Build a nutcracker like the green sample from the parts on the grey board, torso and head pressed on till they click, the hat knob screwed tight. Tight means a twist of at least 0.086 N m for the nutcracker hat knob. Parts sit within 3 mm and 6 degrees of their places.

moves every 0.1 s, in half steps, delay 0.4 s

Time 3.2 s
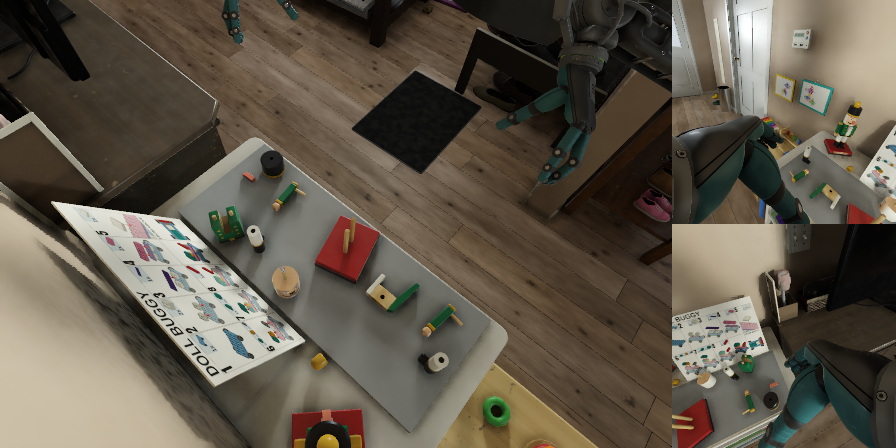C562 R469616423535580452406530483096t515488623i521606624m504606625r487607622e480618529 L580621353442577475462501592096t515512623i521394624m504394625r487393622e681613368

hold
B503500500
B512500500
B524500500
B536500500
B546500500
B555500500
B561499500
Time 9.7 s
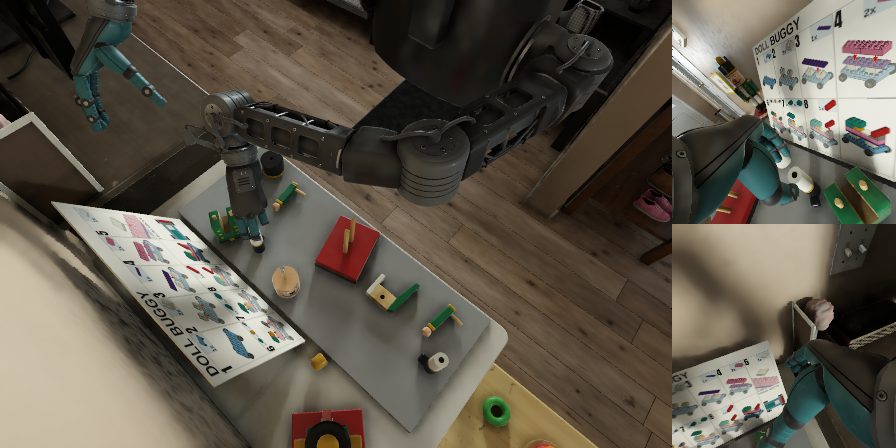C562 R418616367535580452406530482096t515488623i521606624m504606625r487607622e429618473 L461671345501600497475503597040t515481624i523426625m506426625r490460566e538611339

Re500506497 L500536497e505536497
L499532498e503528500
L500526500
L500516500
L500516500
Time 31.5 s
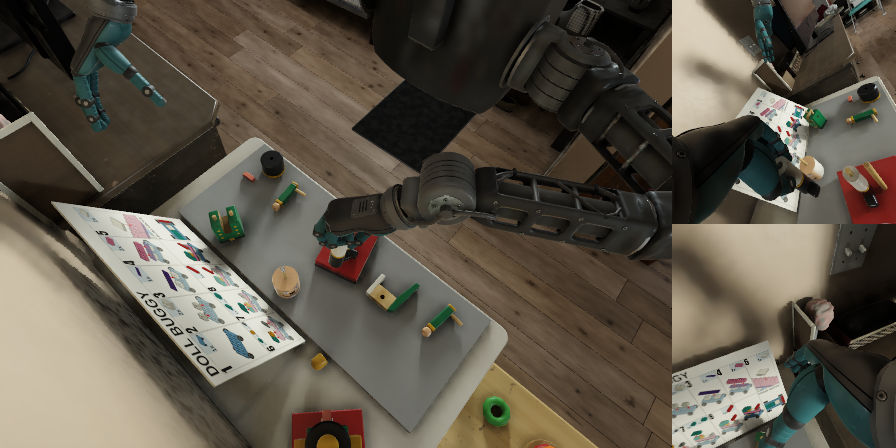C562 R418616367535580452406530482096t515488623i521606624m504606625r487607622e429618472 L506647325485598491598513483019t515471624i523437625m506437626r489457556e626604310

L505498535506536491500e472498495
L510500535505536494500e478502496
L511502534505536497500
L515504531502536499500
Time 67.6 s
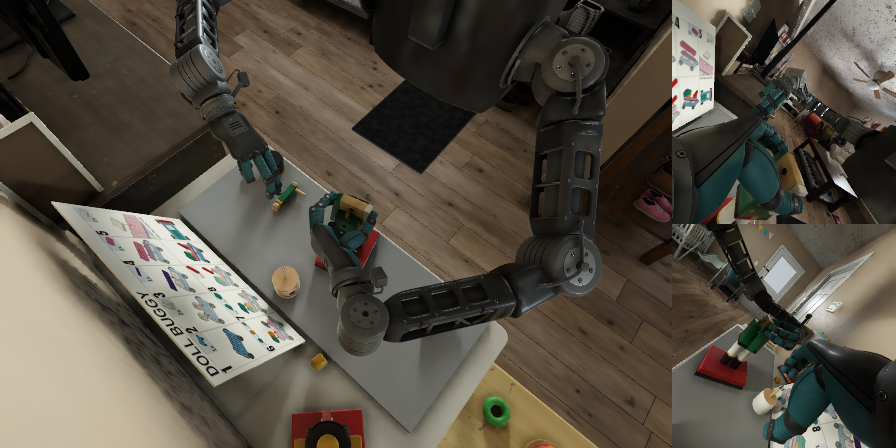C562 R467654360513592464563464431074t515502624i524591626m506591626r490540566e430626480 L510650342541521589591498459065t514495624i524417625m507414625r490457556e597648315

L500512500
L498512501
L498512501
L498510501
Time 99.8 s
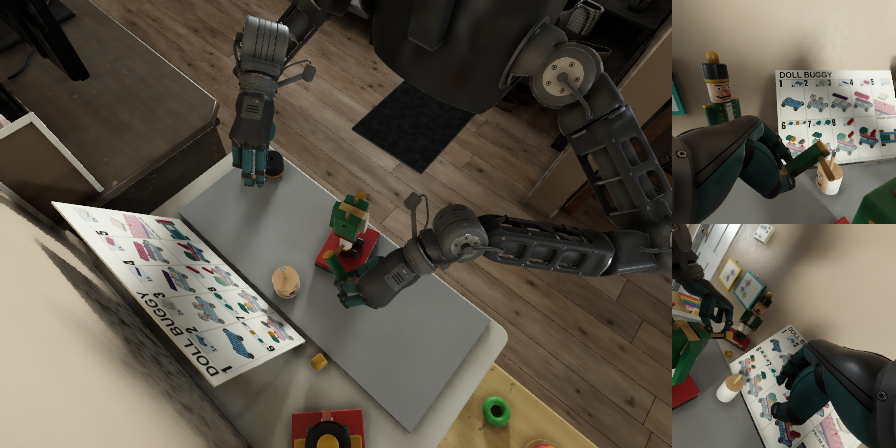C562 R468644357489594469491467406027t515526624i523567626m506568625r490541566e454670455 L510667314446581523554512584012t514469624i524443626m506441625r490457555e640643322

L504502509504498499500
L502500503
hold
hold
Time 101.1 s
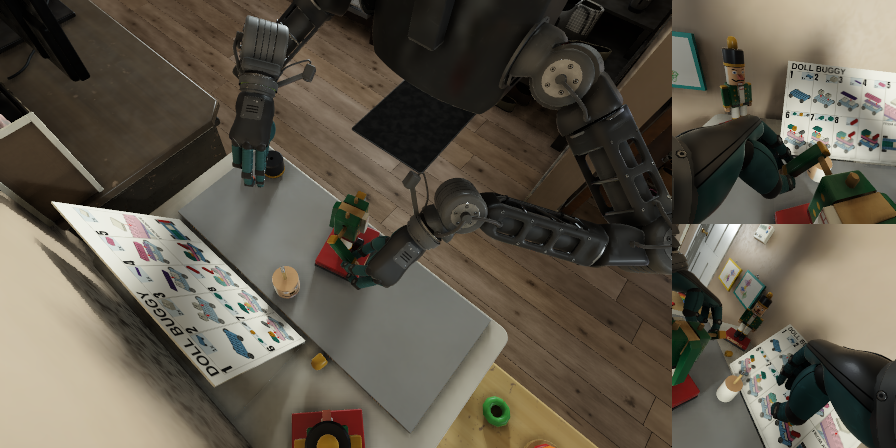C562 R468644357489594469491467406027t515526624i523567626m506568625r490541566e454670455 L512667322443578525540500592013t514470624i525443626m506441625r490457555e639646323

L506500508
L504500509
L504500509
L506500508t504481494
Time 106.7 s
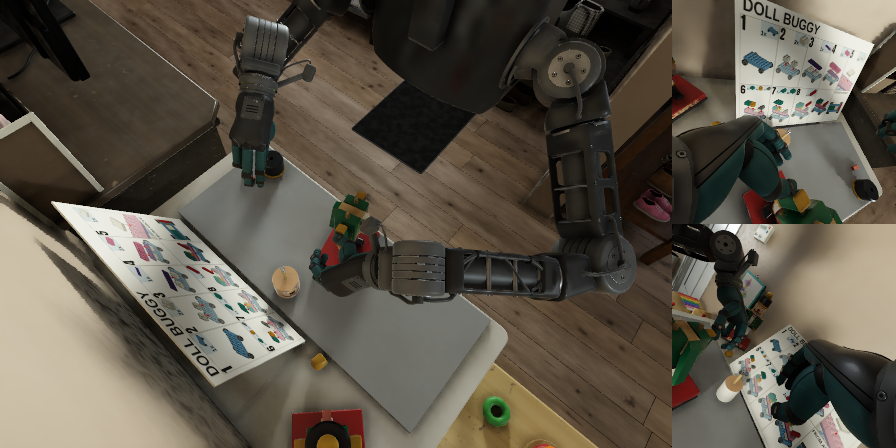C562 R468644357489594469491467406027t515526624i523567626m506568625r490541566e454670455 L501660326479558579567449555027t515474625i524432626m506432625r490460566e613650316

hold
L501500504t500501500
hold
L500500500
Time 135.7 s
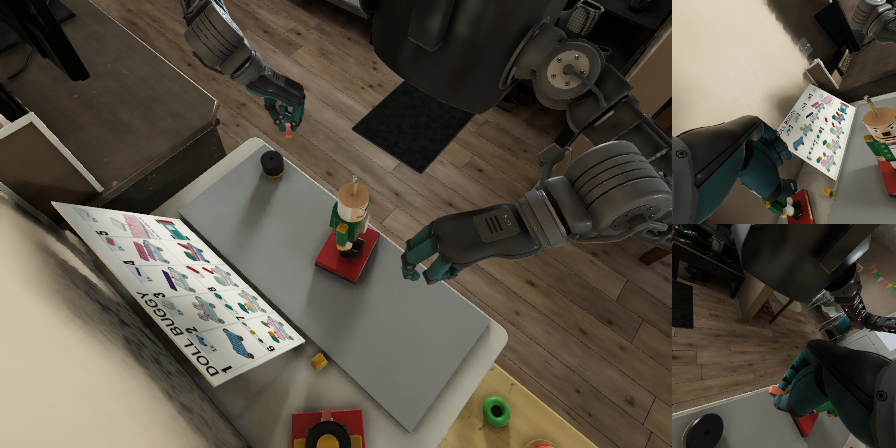C562 R480650393499599483600501499000t515537624i516558625m507545563r490543556e430621480 L534617300472595486595529511027t515474624i524432626m506432625r490460566e647624320

R554472469489536488500t502510497i502490496
R553476468490534485500t502512496i502489496
R553478468494534485500
R551482465496536483500e500484458
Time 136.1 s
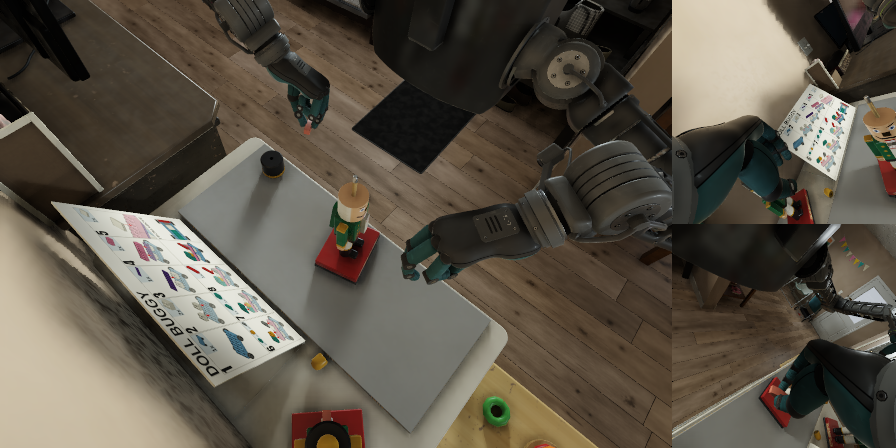C562 R491642387496597476596497472000t515536624i516558625m507545563r490543556e429617479 L534617300472595486595529511027t515474624i524432626m506432625r490460566e647624320

R550484463497536485500e500478451
R546486461500536486500e503480442
R545488459504536485500e506482432
R543492457506536488500e511478424
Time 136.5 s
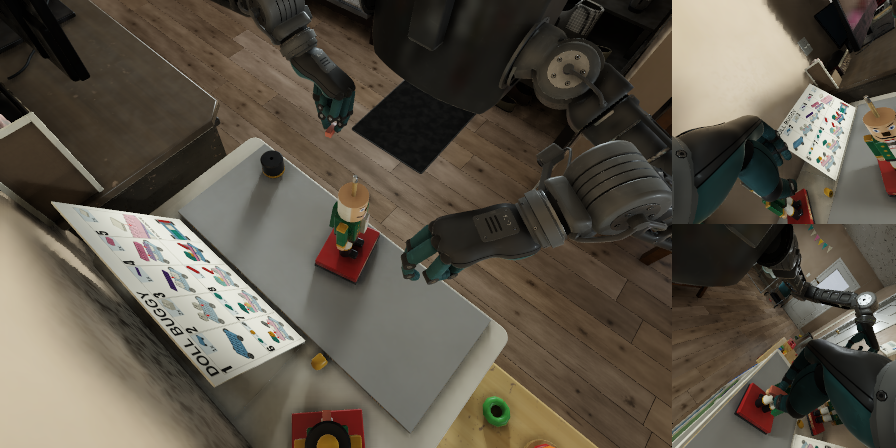C562 R503636380498596472585486449000t515536624i516558625m507545563r490543556e429615472 L534618300472595486595529511027t515474624i524432626m506432625r490460566e647624320

R542496459509538491500t501510497i501491497
R537498459510538493500t501508497i501492497
R533500460511536495500t501510497i501490497
R530502459512536499500t501508497i501492497
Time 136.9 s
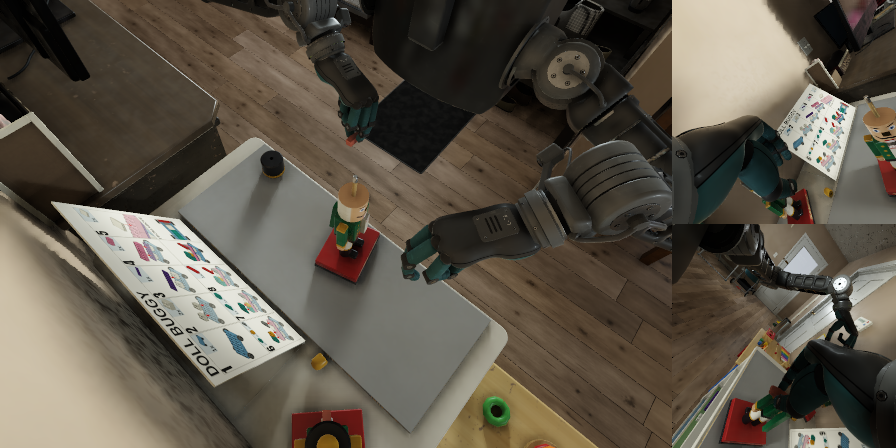C562 R513633372501596472567479428000t515536624i516558625m507545563r490543556e429611460 L534618300472595486595529511027t515474624i524432626m506432625r490460566e647624320

R529504461514536502500t501507498i501493498
R524506461513536505500t501506498i501494498
R520508462512536506500t501505499i501495499m500500501r500499501
R517510461513536508500m500500502r500499502
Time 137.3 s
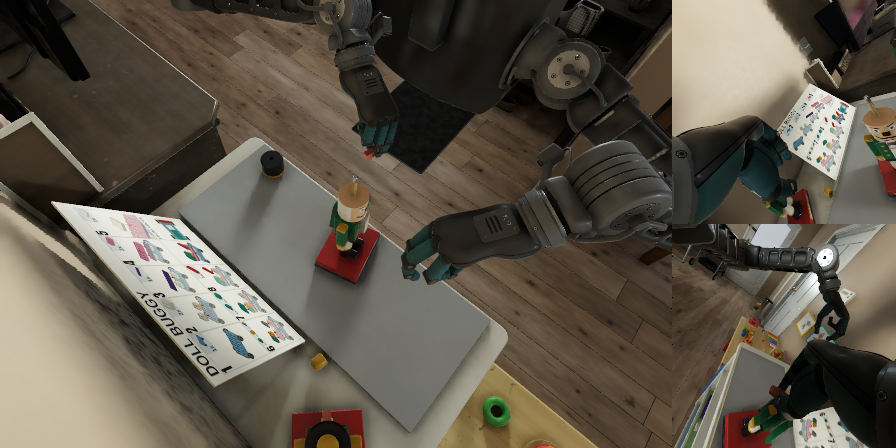C562 R521633363499598480544482412000t515536624i516558625m507545563r490543556e434605442 L534617300472595486595529511027t515474624i524432626m506432625r490460566e647624320

R515510463511536509500
R511514463510536510500m500500502e555470447
R505516465508536511500r500500501e557470453
R500516466505536511500
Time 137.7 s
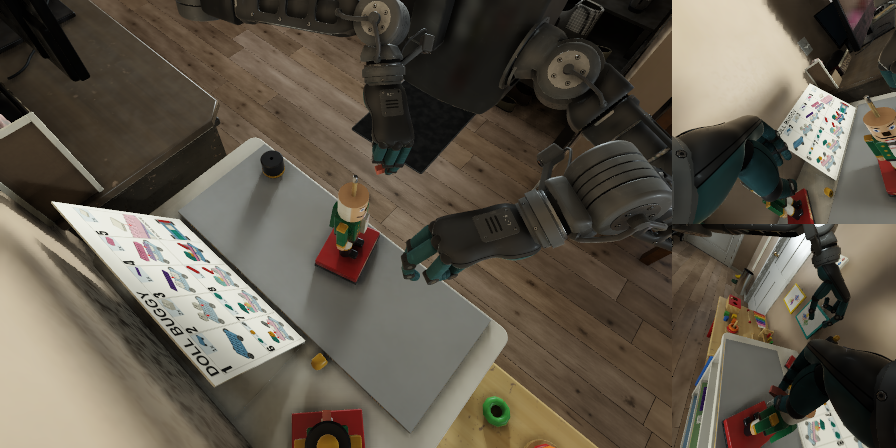C562 R526634355492599491519493402001t515536624i516559625m507545563r490543556e444599425 L534617300472595486595529511027t515474624i524432626m506432625r490460566e647624320

R498518465500536510500
R494520467497534509500
R492518474496530508500
R489514481496524505500
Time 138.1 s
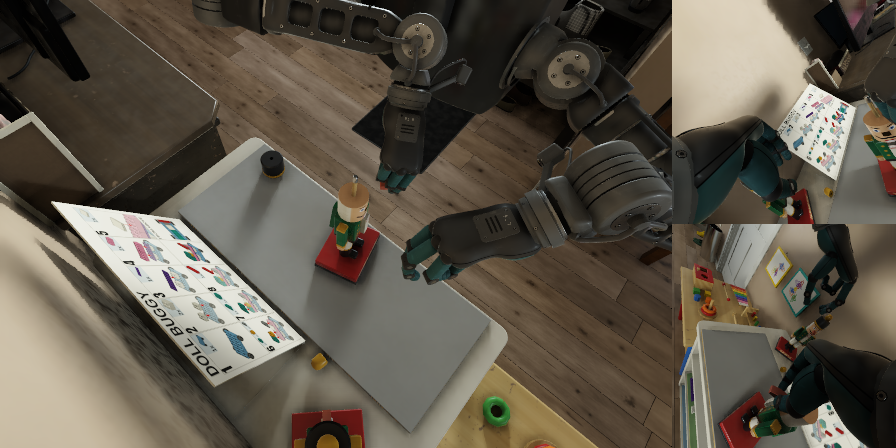C562 R528637348484599502492501400001t515536624i516559626m507545566r490542558e456592413 L534617300472595486595529511027t515474624i524432626m506432625r490460566e647624320

R490512485496518505500
R489510488496514505500
R491508491497512502500
R495506493498508501500
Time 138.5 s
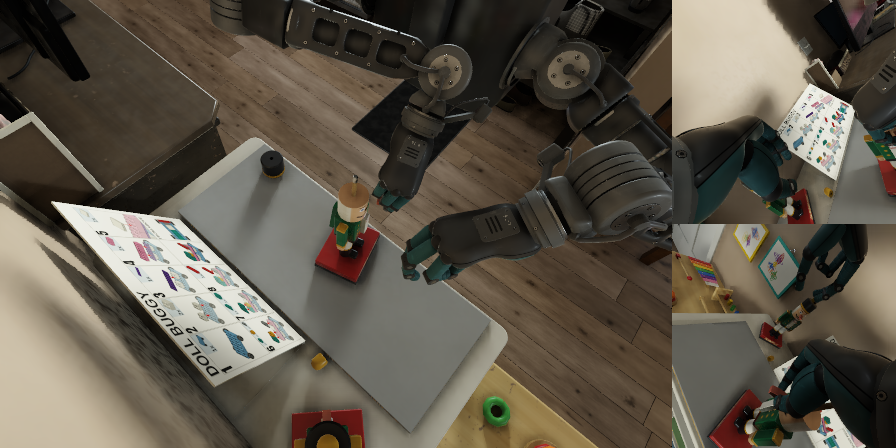C562 R527641341478597507468499405001t515536624i516559626m507545566r490542558e465591407 L534617300472595486595529511027t515474624i524432626m506432625r490460566e647624320

R498504497
hold
hold
hold
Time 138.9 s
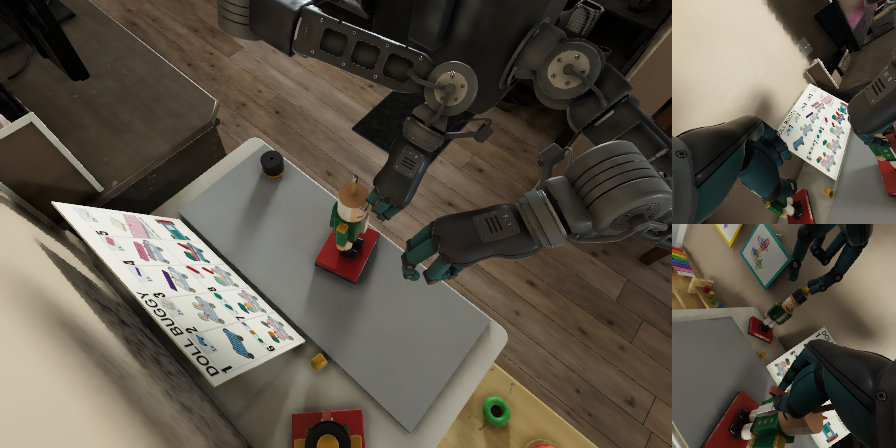C562 R524643338477597507457496410001t515536624i516559626m507545566r490542558e468591405 L534617300472595486595529511027t515474624i524432626m506432625r490460566e647624320

hold
R496500498501502502500
R492502499501506502500
R493502500
R494502502501502502500
R496500501
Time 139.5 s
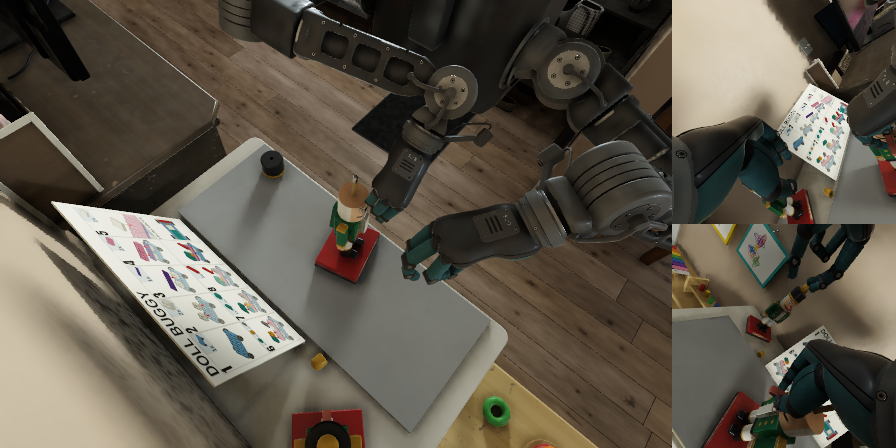C562 R524644338476597507455496411001t515536624i516559626m507545566r490542558e468592404 L534617300472595486595529511027t515474624i524432626m506432625r490460566e647624320

hold
hold
hold
R498500501
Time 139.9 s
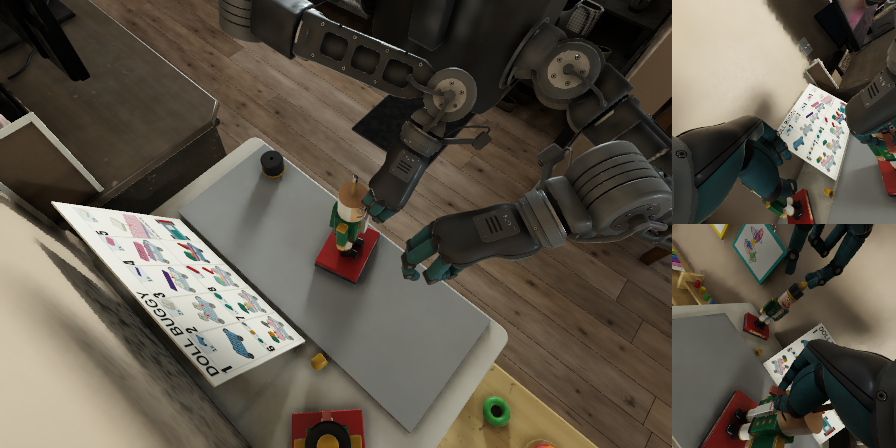C562 R522644338475597509453496412001t515536624i516559626m507545566r490542558e468592404 L534617300472595486595529511027t515474624i524432626m506432625r490460566e647624320

R497500502
R495500503
R495500503
R495500503
R494500502
R494500502
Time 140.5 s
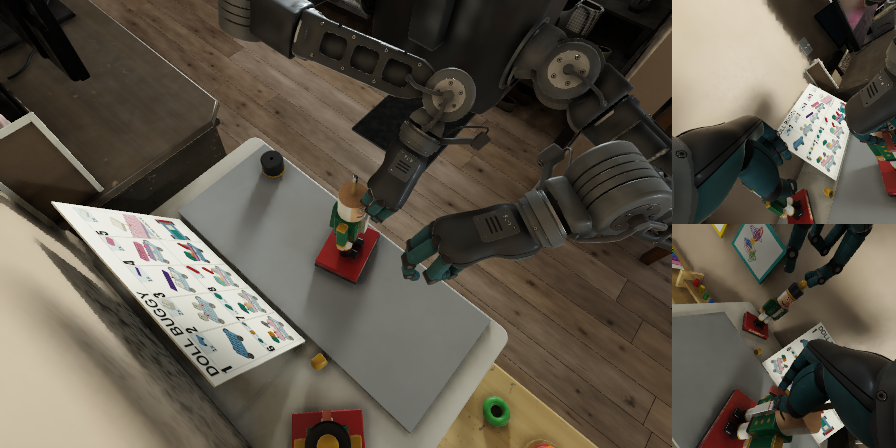C562 R522644338475596509453496412001t515536624i516559626m507545566r490542558e468592404 L534617300472595486595529511027t515474624i524432626m506432625r490460566e647624320

R492500503
R491500504
R491500504
R495500503
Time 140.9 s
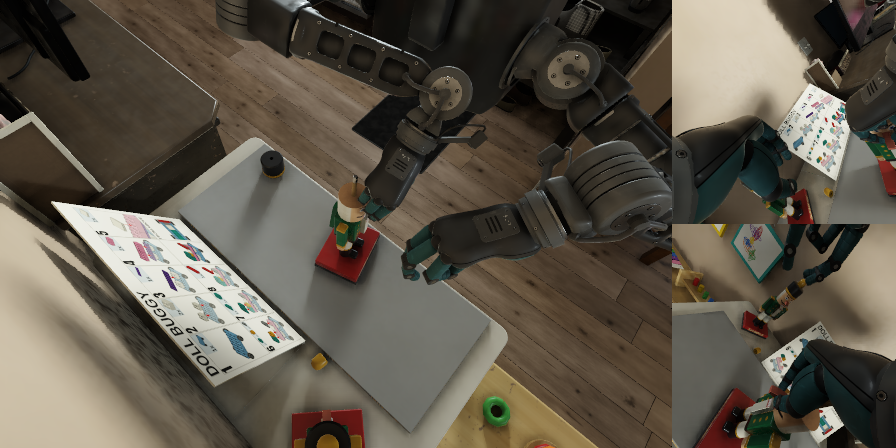C562 R521644339475596509453496412001t515536624i516559626m507545566r490542558e467592405 L534617300472595486595529511027t515474624i524432626m506432625r490460566e647624320

hold
hold
Rt500503499i500496498
Rt500501500i500499500
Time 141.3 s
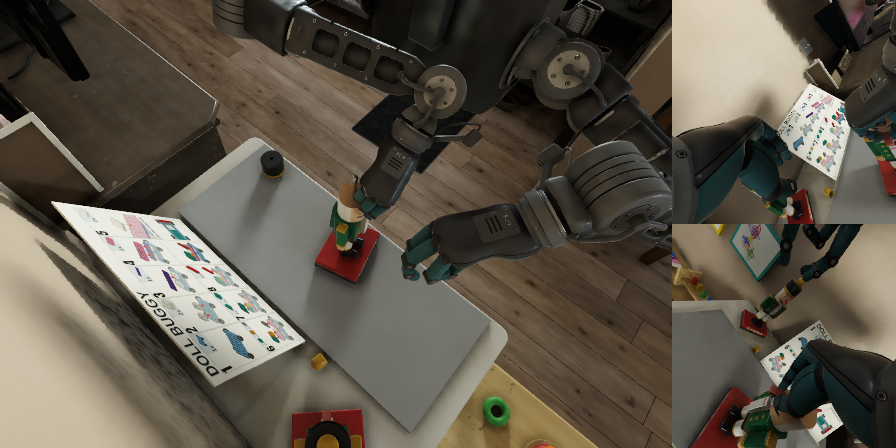C562 R519644340475596509453496412001t515536624i516559626m507545566r490542558e465592406 L534617300472595486595529511027t515474624i524432626m506432625r490460566e647624320

Rt500499500i500501500
Rt500497500i500503500
Rt500495500i500505500
hold
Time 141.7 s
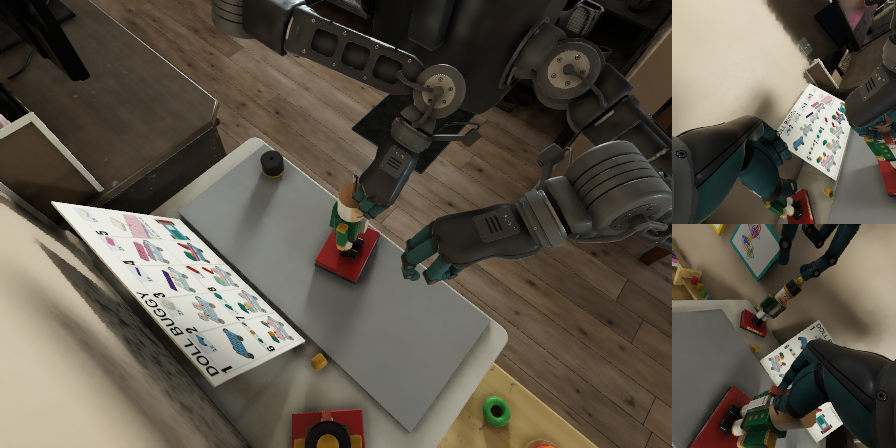C562 R519644340475596509453496412001t515535624i516559625m507545566r490542558e465592406 L534617300472595486595529511027t515474624i524432626m506432625r490460566e647624320

Rm500500502r500499503
Ri499500500m500501503r500499505
Rt500499500m499499506r500499505
Rr500499504
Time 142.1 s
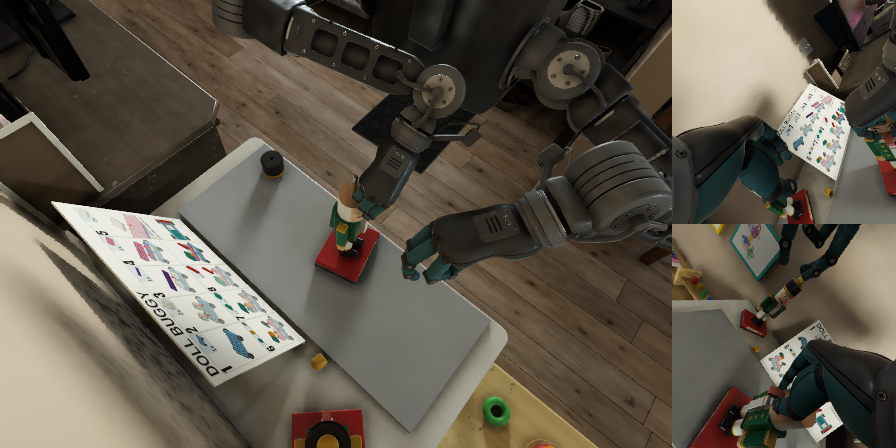C562 R519644340475596509453496412007t515531624i516563626m507545566r490542558e465592406 L534617300472595486595529511027t515474624i524432626m506432625r490460566e647624320

Rm500499504
Rm500500502r500500502
Rm500500502r500500501
R500498500
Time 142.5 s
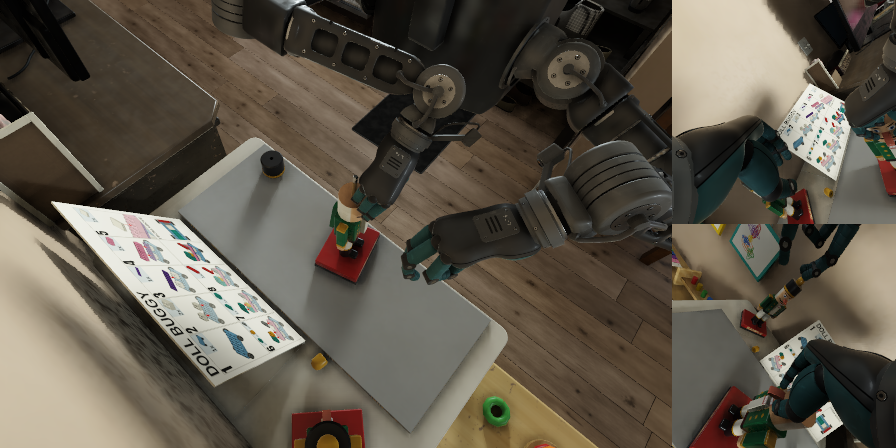C562 R519644340475596509453496412009t515530624i515564626m506544571r490541564e465592406 L534617300472595486595529511027t515474624i524432626m506432625r490460566e647624320

R504488499
R508478497e509486499
R514472488497500500500e515480497
R518472477e525472494
R522490468497500500500e531482488
R519510465
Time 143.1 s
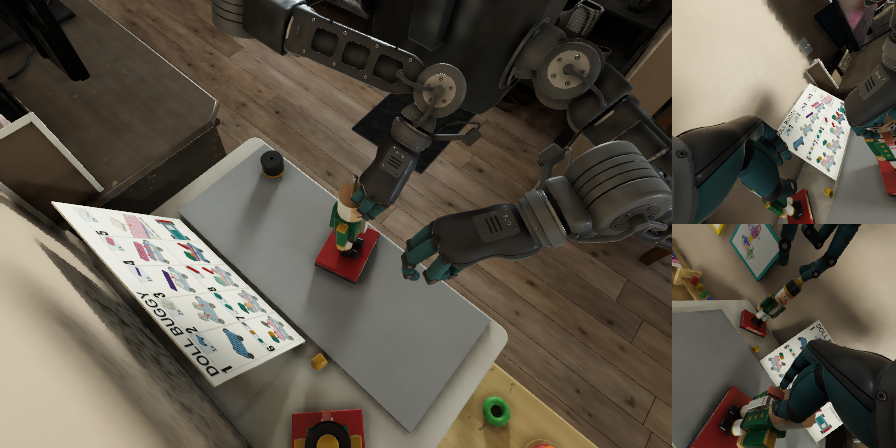C562 R519643340475596509453496412009t515529624i515564626m506543574r490540566e465591406 L534617300472595486595529511027t515474624i524432626m506432625r490460566e647624320

R510524476497498500500
R502530489
R497530500
R497524502498500501500
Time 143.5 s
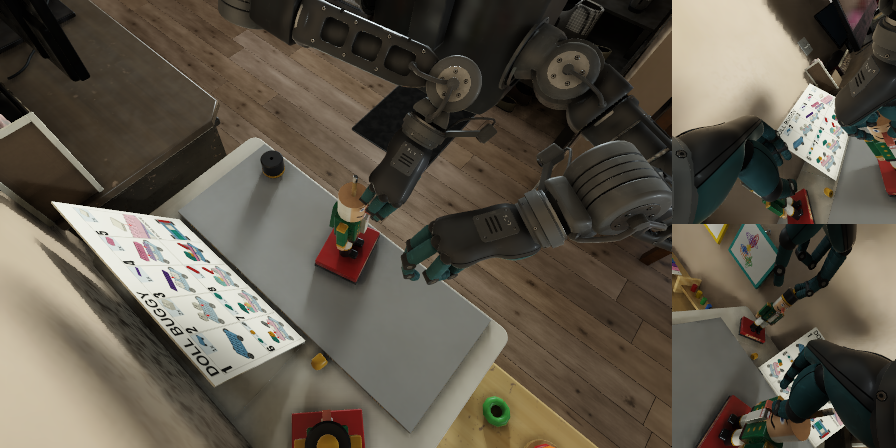C562 R523638335475597507453495412009t515529624i515564626m506543574r490540566e470587405 L534618300472595486595529511027t515474624i524432626m506432625r490460566e647624320

hold
hold
R500500500
hold
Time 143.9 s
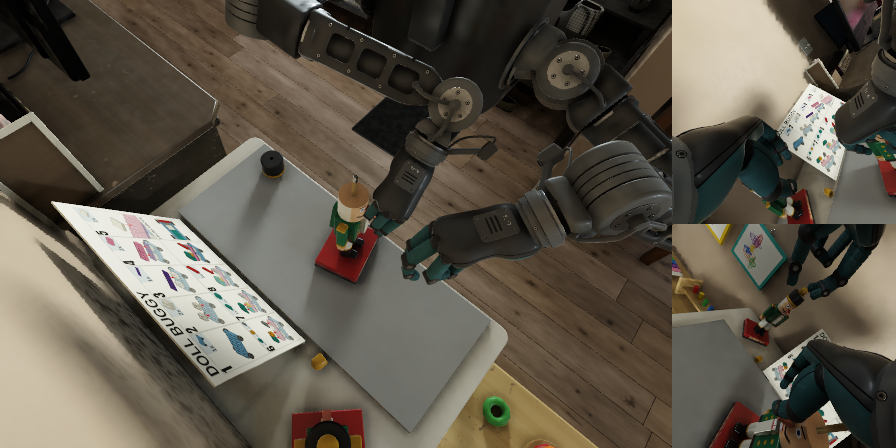C562 R524644332475597506454494412009t515529624i515564626m506543574r490540566e472590403 L534617300472595486595529511027t515474624i524432626m506432625r490460566e647624320

hold
R498500501
R494500502
R492500503
R492502503
R493502505
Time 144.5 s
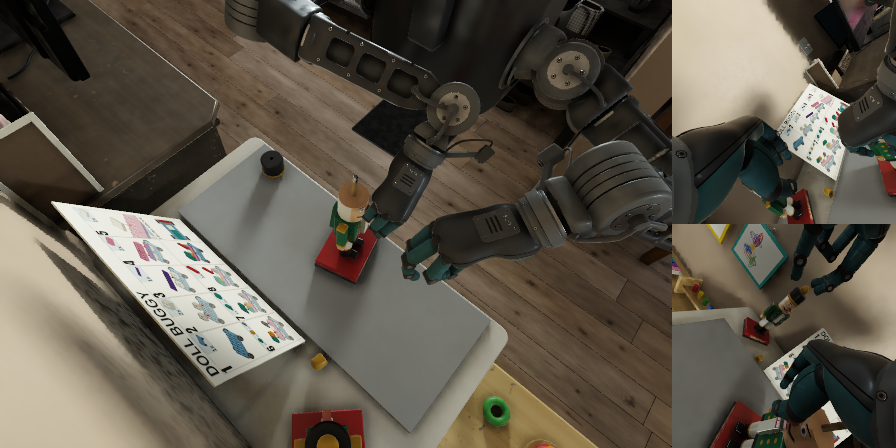C562 R524646332475597506454493412009t515529624i515564626m506543574r490540566e471590403 L534617300472595486595529511027t515474624i524432626m506432625r490460566e647624320

R495500503
R495498503
R494500502
R494500502
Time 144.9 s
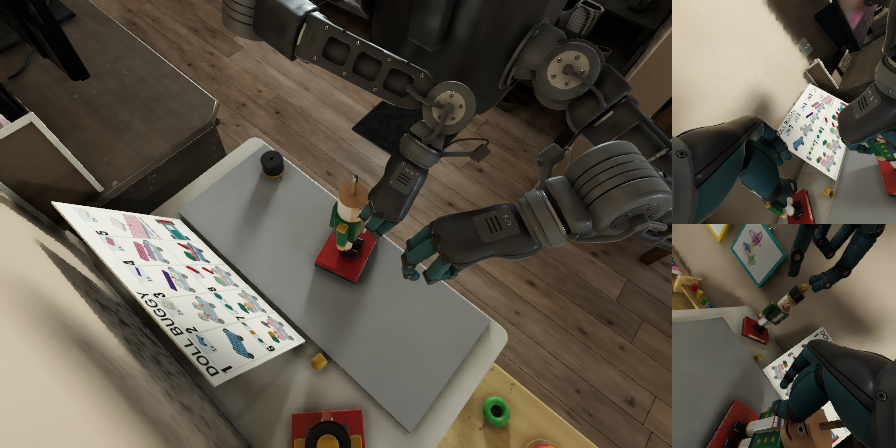C562 R522646333475597506454493412009t515529624i515564626m506543574r490540566e470590403 L534617300472595486595529511027t515474624i524432626m506432625r490460566e647624320

hold
R498500501
R498500501
R497500502
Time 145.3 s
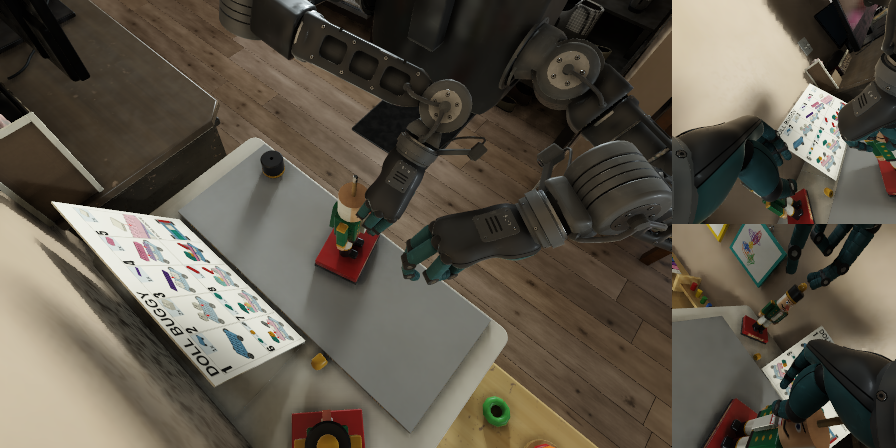C562 R521646334475597506454493412009t515529624i515564626m506543574r490540566e469590404 L534617300472595486595529511027t515474624i524432626m506432625r490460566e647624320

hold
hold
hold
R501480492500496497500t498487500i500512500
R500458483500492497500t498472499i500523500
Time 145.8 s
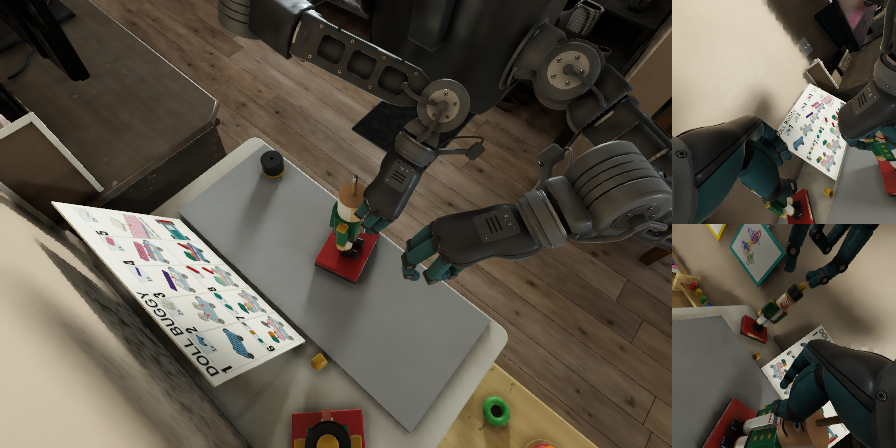C562 R520646334475597505454493412009t516529624i515564626m506543574r490540566e468590405 L534617300472595486595529511027t515474624i524432626m506432625r490460566e647624320

R498436477500490497500t499472499i500524500e500474510
R494424475501486494500t500485499e495472513
R484416477496480491500t501497500e477478523
R471418486492476489500e459486536
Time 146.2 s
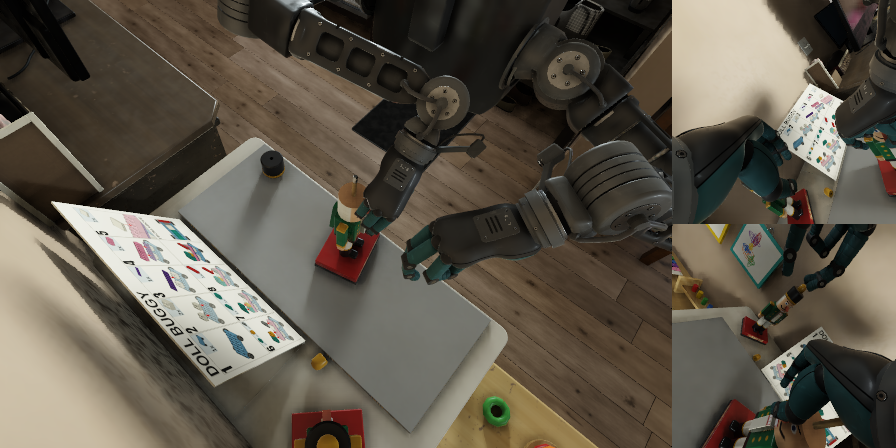C562 R521643333476597505455494411020t515522625i515571626m506544574r490540566e468590405 L534617300472595486595529511027t515474624i524432626m506432625r490460566e647624320

R461436500486474488500
R456458514481474487500t500501500
R448480527476474487500
R442496536475476488500
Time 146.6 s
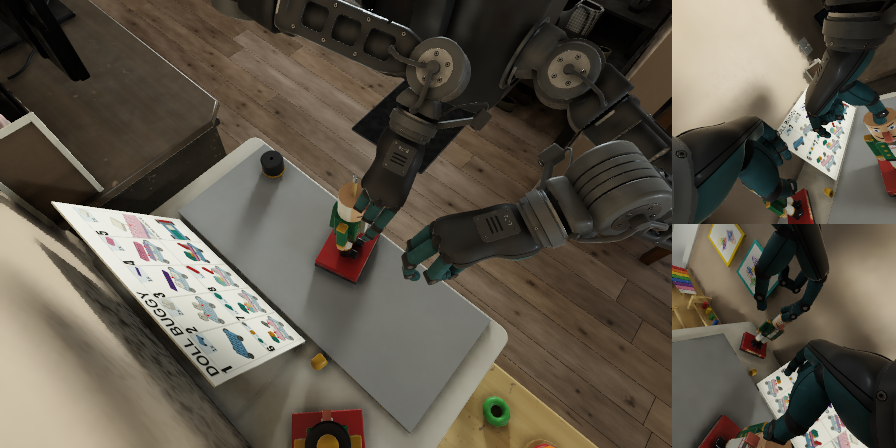C562 R518627328480598501466494406050t515502624i515590626m506544574r490540566e466585408 L534617300472595486595529511027t515474624i524432626m506432625r490460566e647624320

R434512549475476493500
R428526558479474498500e421552614
R427538563483476504500e436548618
R428546565490480507500e450546618
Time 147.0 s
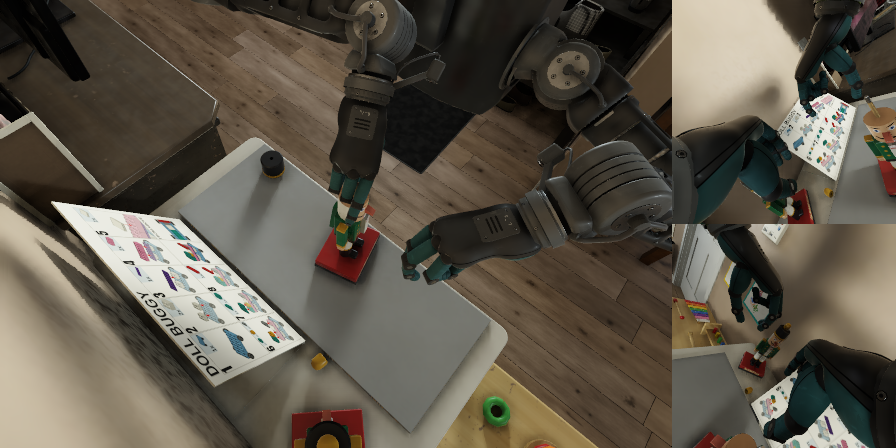C562 R509619331491598484484482403049t515503624i515590626m506544574r490540566e451588420 L534617300472595486595529511027t515474624i524432626m506432625r490460566e647624320

R434552566496482508500e464544613
R435554565501484509500e477536606
R440558564505484511500e486526602
R443560564509484509500
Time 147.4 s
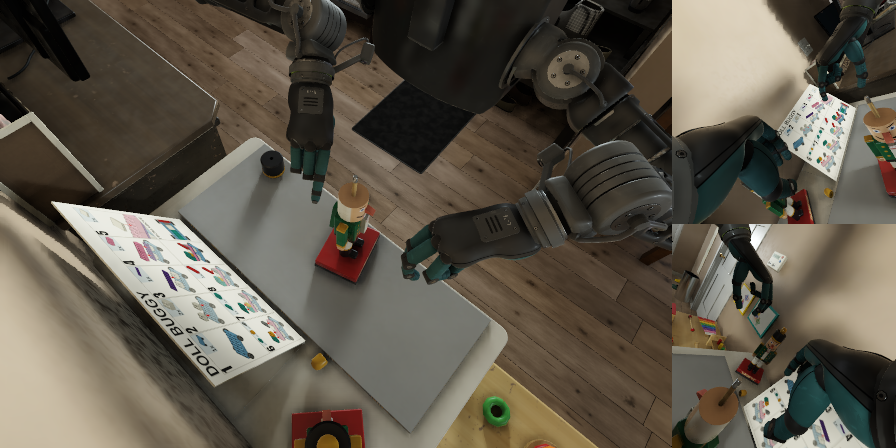C562 R494625342495595468501468405048t515503624i515590626m506544574r490540566e435599444 L534617300472595486595530511027t515474624i524432626m506432625r490460566e647624320

R445562565512486506500
R446564567513486505500
R451566566515484504500
R453566565516482501500
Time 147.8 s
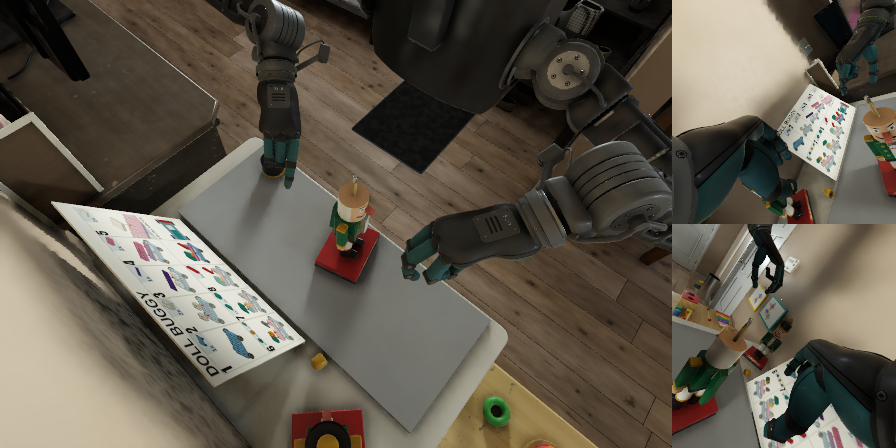C562 R480637356492594468515469406048t515503624i515590626m506544574r490540566e429607467 L534617300472595486595530511027t515474624i524432626m506432625r490460566e647624320

R455568565517482496500
R459568567515480494500
R464572571513478491500
R472572571509476489500
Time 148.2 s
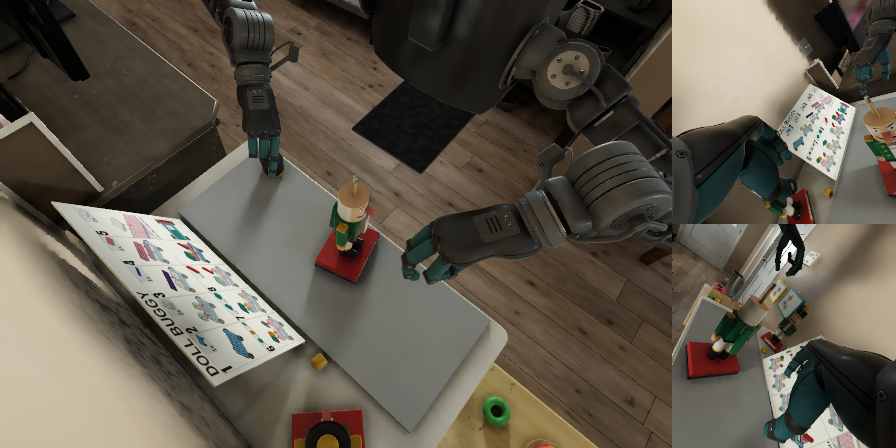C562 R470650371492597476527479406048t515503624i515590626m506544574r490540566e430611486 L534617300472595486595529511027t515474624i524432626m506432625r490460566e647624320

R481566564505476489500
R493558556500478490500
R502546548500480493500
R510536539498482497500
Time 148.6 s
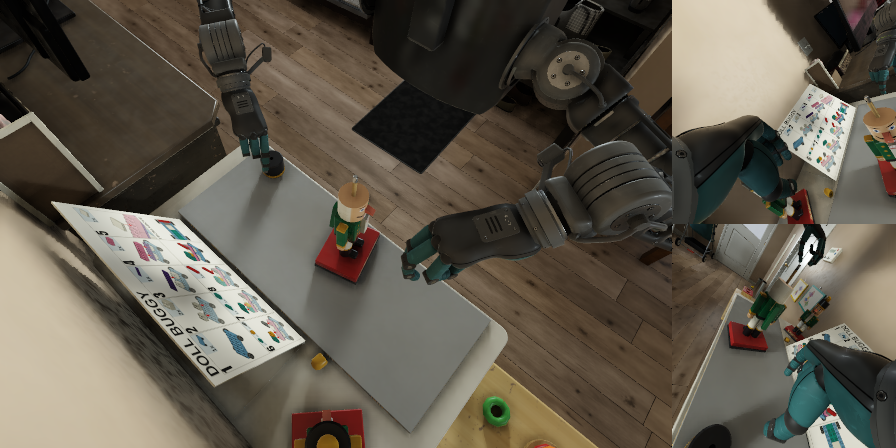C562 R462666386501599485540486409048t515503624i515590626m506544574r490540566e435615501 L534617300472595486595529511027t515474624i524432626m506432625r490460566e647624320

R515526529496486498500
R515518521499490498500
R510510510499494498500
hold
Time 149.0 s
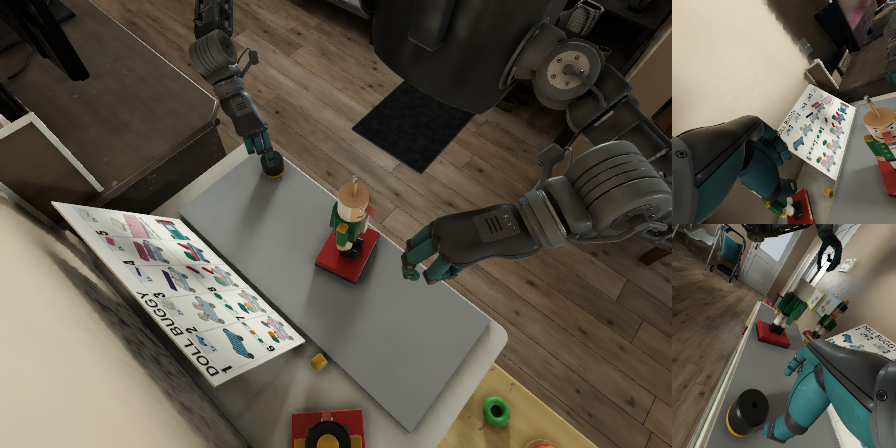C562 R461677398509599486552483417048t515503624i515590626m506544574r490540566e439617511 L534617300472595486595529511027t515474624i524432626m506432625r490460566e647624320

hold
hold
hold
R500512500
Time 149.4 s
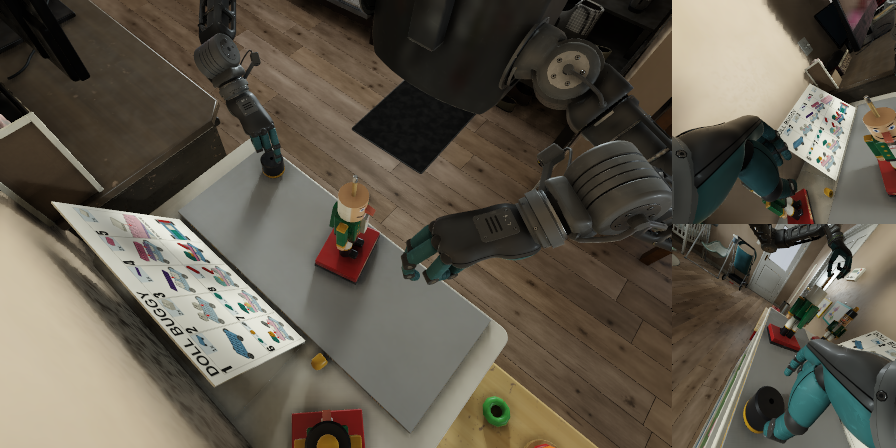C562 R464680402512598485557481420048t515503624i515590626m506544574r490540566e441617513 L534617300472595486595529511027t515474624i524432626m506432625r490460566e647624320

R502526499
R503532498501498502500
R502532496
R500530497500500500500
R502524499
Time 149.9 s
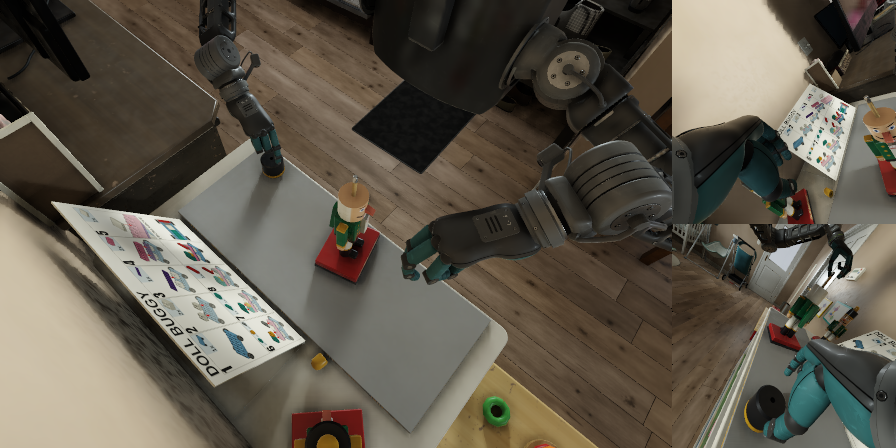C562 R464682402512598485557481420048t515503624i515590626m506544574r490540566e441617513 L534617300472595486595529511027t515474624i524432626m506432625r490460566e647624320

R502520499
R500514500
R500508500
hold
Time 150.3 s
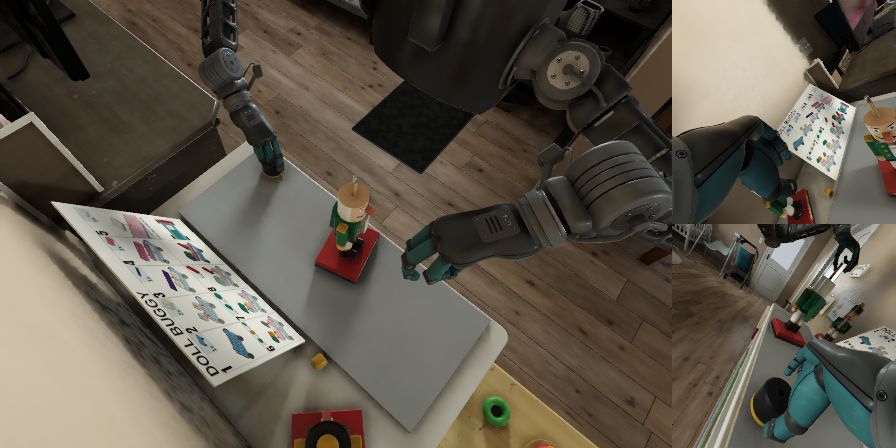C562 R464688401511598485558481421048t515503624i515590626m506544574r490540566e440619511 L534617300472595486595529511027t515474624i524432626m506432625r490460566e647624320

hold
Rt500506500i500497499
hold
Rt500506500i500496500
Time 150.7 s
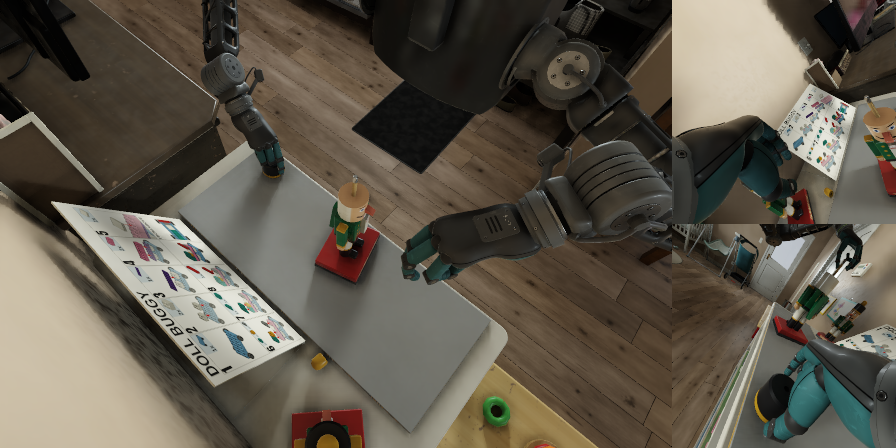C562 R465691401511598485558481421048t515503624i515590626m506544574r490540566e439620510 L534617300472595486595529511027t515474624i524432626m506432625r490460566e647624320

Rt500505500i500494500
Rt500505500i500494500
Ri500495500
Rt500499500i500499500
Rt500507500i500491500m500500499r500500499
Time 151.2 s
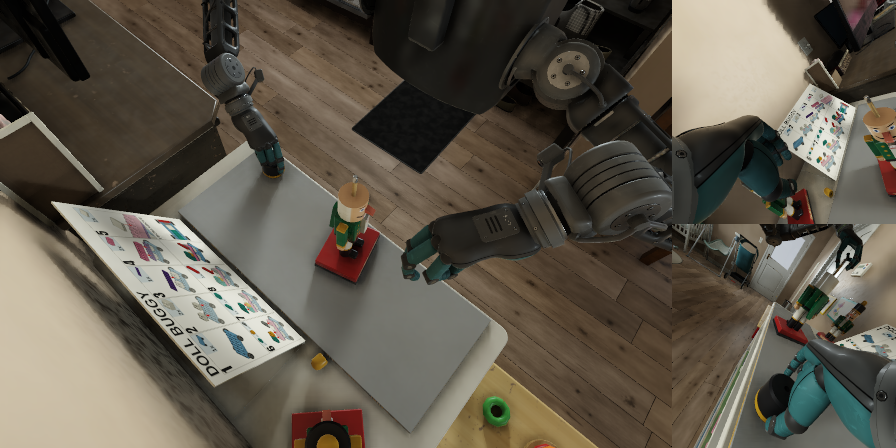C562 R465691401511598485558481421041t515509624i515587625m506544574r490540566e439620510 L534617300472595486595529511027t515474624i524432626m506432625r490460566e647624320

Rt501516498i501483498m500500497r500500497
Rt501522497i502478497
Rm500500497r500500497
Rt501523496i502477496m500500497r500500497
Rt502523496m500500497
Ri502478496m500500497r500500497
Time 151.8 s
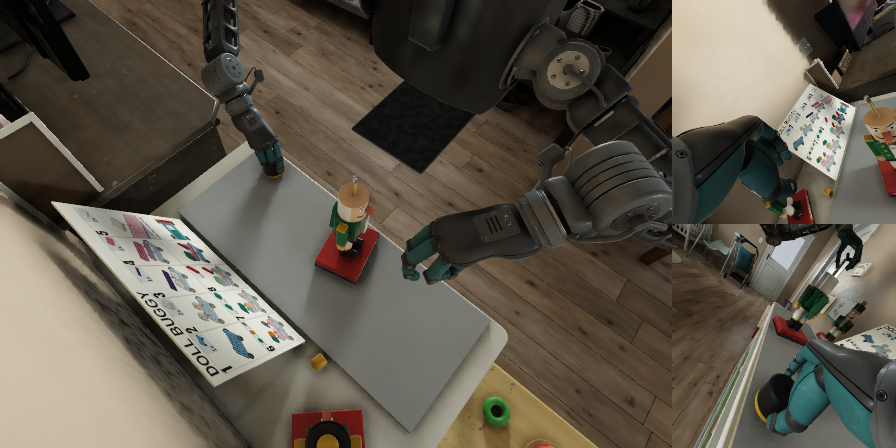C562 R465691401511598485558481421035t515512624i515580625m506544573r490540565e439620510 L534617300472595486595529511027t515474624i524432626m506432625r490460566e647624320

hold
R499498498m500500497r500501497
R504486495500502500500
R508472490500506500500t501523496m500500497r500501498
